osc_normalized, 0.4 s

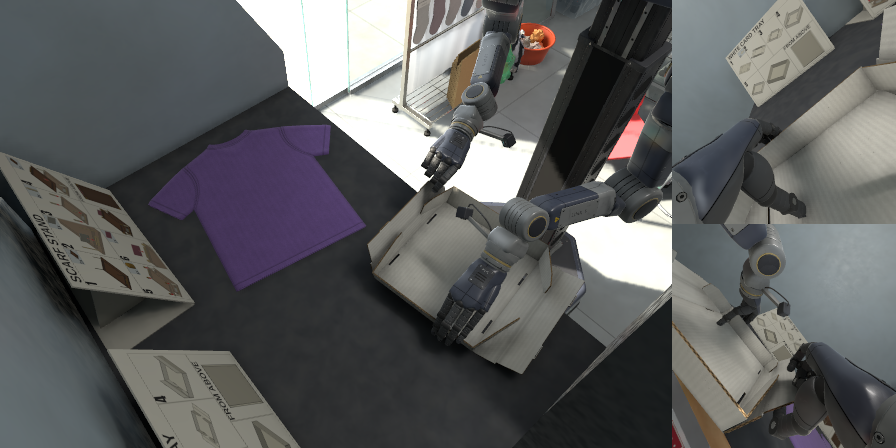R 374 -77 849, 67 2 -74, 66 44 61, 30, tips 15 16 107, 16 77 108, 6 44 75, -10 40 66, -21 39 60. L 537 145 791, 25 4 -97, -96 -13 -25, 96, tips 12 11 122, 21 -104 124, 4 -106 125, -12 -107 122, -28 -103 103. Base. Camera 970 356 1738, -34 -47 -82, -77 64 -4

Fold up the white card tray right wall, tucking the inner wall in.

[0.001, 0.021, 0.017, -0.008, -0.026, 0.004, 0.45, 0.002, 0.006, -0.002, 0.000, 0.000, 0.000, -0.001, -0.003, -0.006, 0.000, 0.000, 0.000, 0.000, 0.000, 0.000, 0.000, 0.000, 0.000, 0.000, 0.000, 0.000, -1.00, 0.009, 0.003, 0.000, 0.004, -0.014, -0.006, 0.000, 0.000, 0.000, 0.000, 0.000, 0.000, 0.000, 0.000, 0.000, 0.000, 0.000, 0.000]
